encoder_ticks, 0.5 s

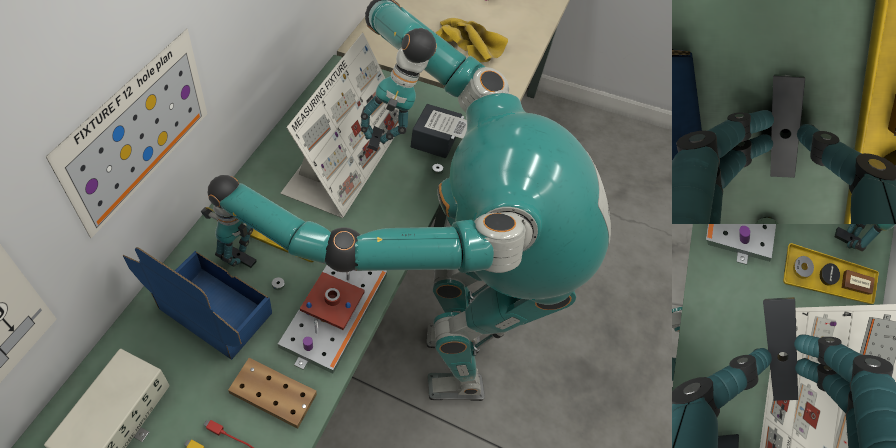R joints 130 58 -44 128 109 -100 114, 351 -43 255, 33 24 -91, 94 -19 29, 19, tips 0 -19 145, 12 17 146, -12 17 146. L joints 110 37 -64 43 82 -95 91, 682 161 20, 1 1 -100, -47 -88 -1, 19, tips 0 20 145, 12 -17 147, -12 -17 146. Torso joints 388. Base. Camera 357 1015 1272, 5 -61 -79, -100 -8 -1
3522,2708,1544,3499,3286,910,3348,19,0,-19,145,12,17,146,-12,17,146,3304,2468,1317,2536,2982,963,3084,19,0,20,145,12,-17,147,-12,-17,146,388,0,0,2048

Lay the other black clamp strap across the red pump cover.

3524,2708,1545,3499,3287,910,3348,4,0,-10,141,12,9,143,-12,9,144,3316,2637,1335,2868,3004,974,3252,5,0,9,141,12,-9,144,-12,-10,144,387,0,0,2048
